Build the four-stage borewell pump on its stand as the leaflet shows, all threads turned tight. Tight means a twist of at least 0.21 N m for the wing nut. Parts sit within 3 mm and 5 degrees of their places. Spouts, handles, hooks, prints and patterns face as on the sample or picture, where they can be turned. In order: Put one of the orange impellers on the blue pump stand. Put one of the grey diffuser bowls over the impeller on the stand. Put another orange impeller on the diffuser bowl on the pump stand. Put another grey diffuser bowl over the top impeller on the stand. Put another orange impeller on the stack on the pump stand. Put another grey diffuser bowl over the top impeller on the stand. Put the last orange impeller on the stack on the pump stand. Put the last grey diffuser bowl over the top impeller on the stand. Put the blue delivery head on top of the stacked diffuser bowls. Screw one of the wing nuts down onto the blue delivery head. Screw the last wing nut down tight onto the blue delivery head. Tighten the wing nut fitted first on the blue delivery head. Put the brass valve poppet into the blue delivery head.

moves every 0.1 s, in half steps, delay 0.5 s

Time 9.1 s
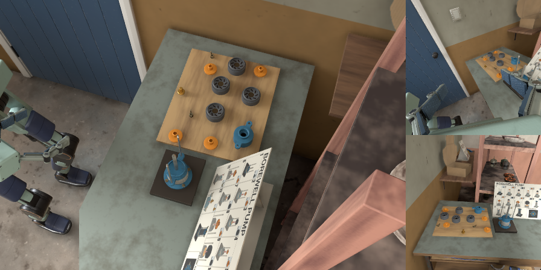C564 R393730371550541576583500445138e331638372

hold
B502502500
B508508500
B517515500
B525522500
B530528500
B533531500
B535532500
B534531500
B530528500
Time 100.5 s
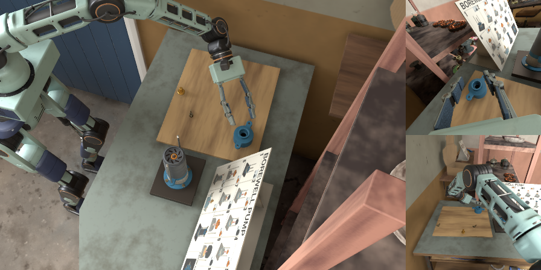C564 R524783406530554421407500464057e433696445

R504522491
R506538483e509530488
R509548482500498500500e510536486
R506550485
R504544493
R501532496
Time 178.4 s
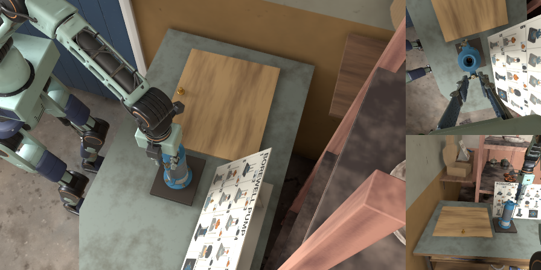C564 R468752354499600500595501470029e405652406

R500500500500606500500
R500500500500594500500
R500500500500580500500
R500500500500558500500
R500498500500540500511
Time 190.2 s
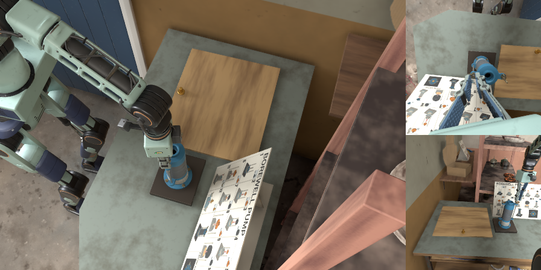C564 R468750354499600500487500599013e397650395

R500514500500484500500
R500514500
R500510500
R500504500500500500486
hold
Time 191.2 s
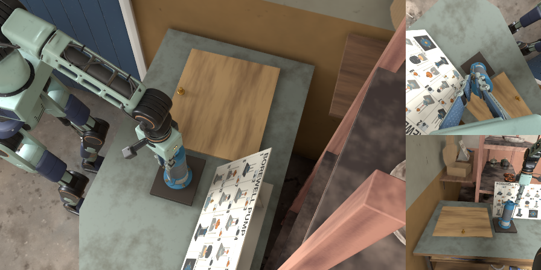C564 R468754354499600500422499563012e395652390

hold
hold
R500498500500528500500
R500498500500558500500
R500498500500582500500
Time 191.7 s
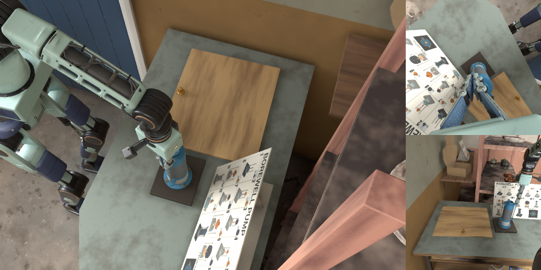C564 R468754354499600500422499563002e395652390

R500498500500596500500
R500498500500604500500
R500498500500606500500
R500498500500606500500
R500498500498606500500
R500498500498606500500
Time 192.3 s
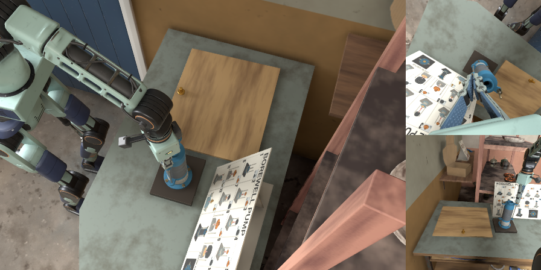C564 R468754354499600500460500592002e397651392

R500498500500604500500
R500498500500590500500
R500498498500578500500
R500498498500568500500
R500498498500566500500
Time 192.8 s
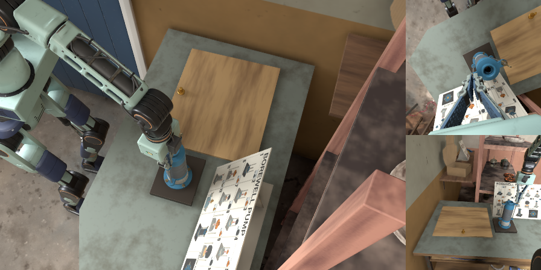C564 R468754354499600500555501583002e400651398

R500498500500568500500
R500498500500568500500
R500498500500566500500
R500498500500566500500
R498498500500568500500
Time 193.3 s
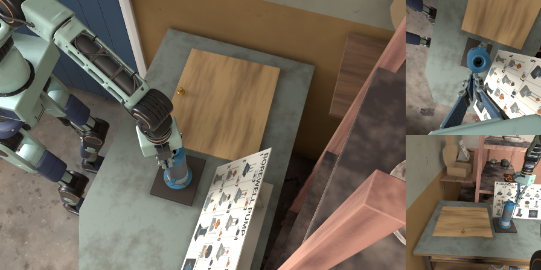C564 R468754354499600500596501527002e403652403

R498500500500564500500
R498500500500548500500
R498500500500530502500
R498500500500520502500
R498500500500518500500
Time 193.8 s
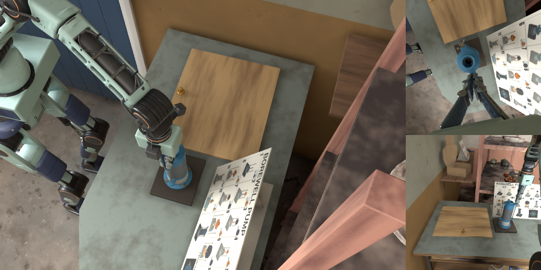C564 R468754354499600500592501460002e405652406

R498500500500520500500
R498500500500520500500
R498500500500516500500
R498500500500512500500
R498500500500512500500
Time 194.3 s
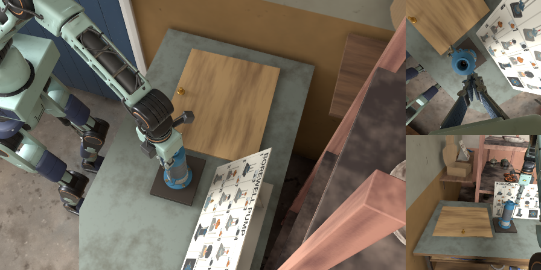C564 R469753354499600500574501433002e407653408

R498500500500512500500
R498500500500512502500
R498500500500510502500
R498500500500508500500
hold
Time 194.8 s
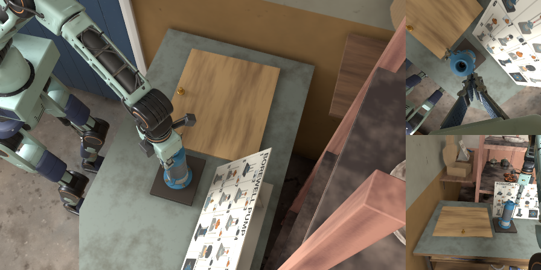C564 R469753354500600500566500425002e407653409

hold
R498500500500504500510
R498500500500504500508
hold
hold
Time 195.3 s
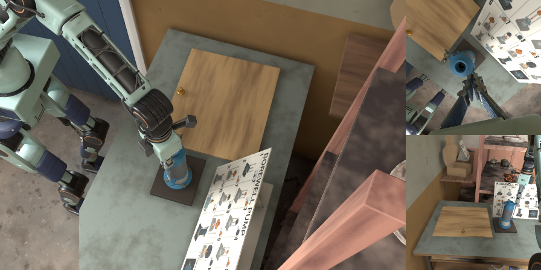C564 R469753354500600500562500422002e407653409

hold
hold
R502486500500496500500
R501476502500488500503
R501478504500470500503
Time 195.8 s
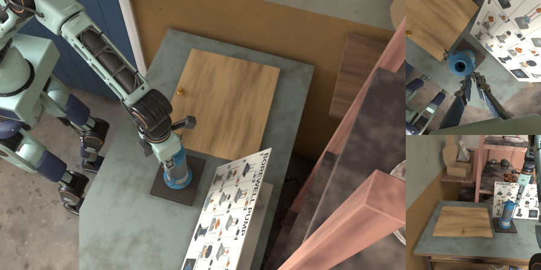C564 R468753354500600500561500421014e407653410

R501488511500452500503
R505494520500428500500
R510496527500408500500
R511496530500398500500
R511498532500394500500
R509498531500390500500
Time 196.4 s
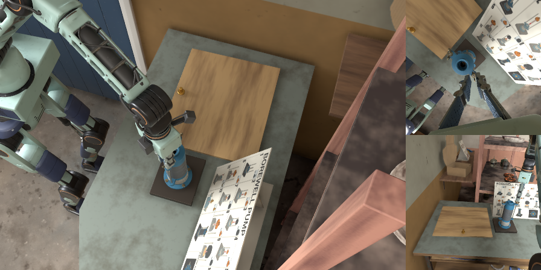C564 R468750355500600500569500428017e406652410

R509500531500392500500
R509500531500392500500
R511500532500392500500
R511500532500392500500
R510500533500392500500
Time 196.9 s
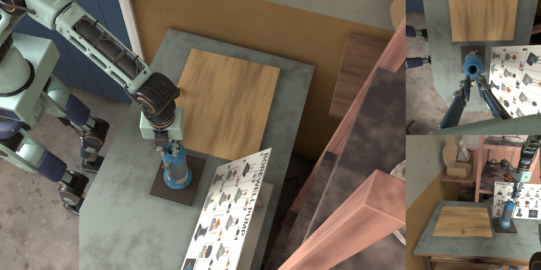C564 R471749362499600500600501505017e402650408

R509502529500400500500
R506504524500412500500
R504510517500432500500
R503512511500458500500
R501518504502480500500
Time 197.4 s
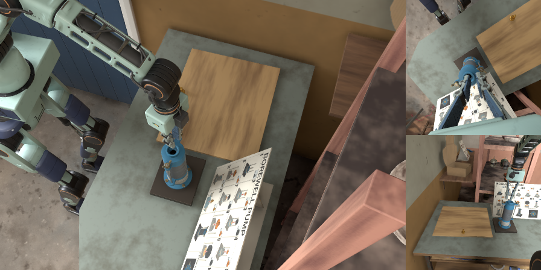C564 R474749370499600500547501588017e400648406

R500522500
R500516500500500500500
R501506502500500500483
hold
hold
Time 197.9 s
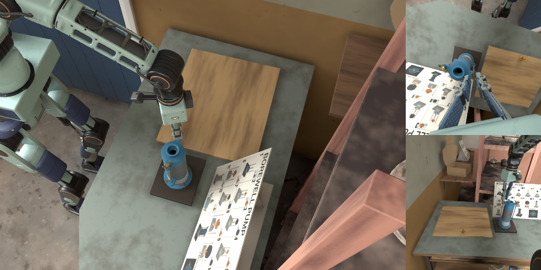C564 R475750376500600499477501597017e399648404

hold
hold
R500498500
hold
hold
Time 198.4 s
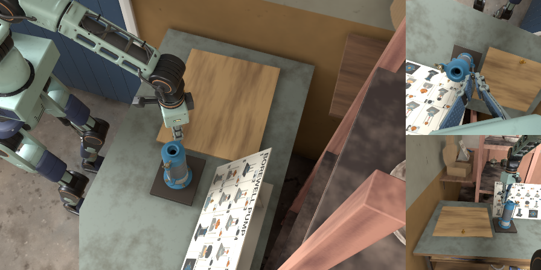C564 R475754377499600500474500597006e400649403

hold
hold
R500496500
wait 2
R500496500498526500500
R500496500498552500500
R500496500500570500500
R500496500500580500500
R500496500500576500500
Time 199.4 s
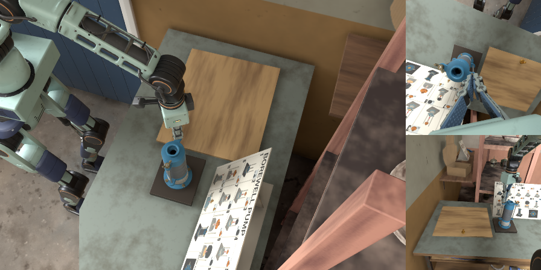C564 R475754376499600500474499597002e400649403

R500496500500568500500
R500496500500562500500
R500496500500560502500
R500496500500562502500
R500496500500562500500
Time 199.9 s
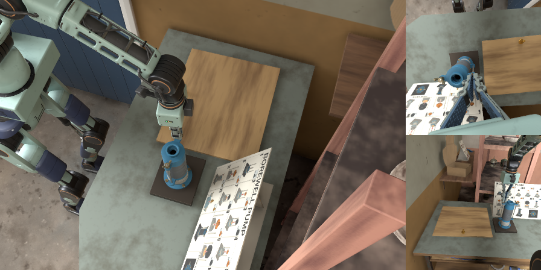C564 R475754376499600500521500598002e401649406

R500496502500562500500
R500496502500560500500
R500496502500544500500
R500496500500526500500
R500496500500518500500
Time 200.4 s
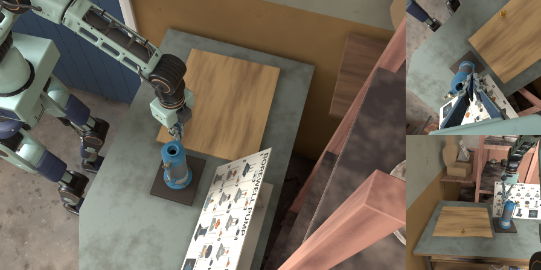C564 R475754376499600500568501574002e403649410

R500496500500518500500
R500496502500518500500
R500496502500516500500
R500496502500514500500
R500496502500512500500
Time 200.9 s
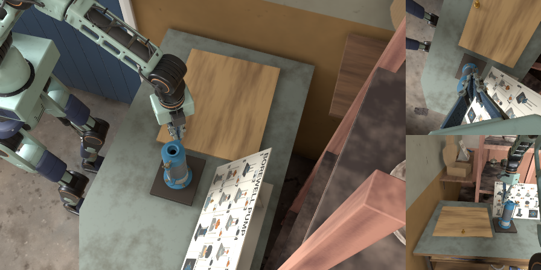C564 R475754376499600500594501534002e404649413

R500496502500510500500
R500496502500508500500
R500496502500508500500
R500496502500510500500
hold
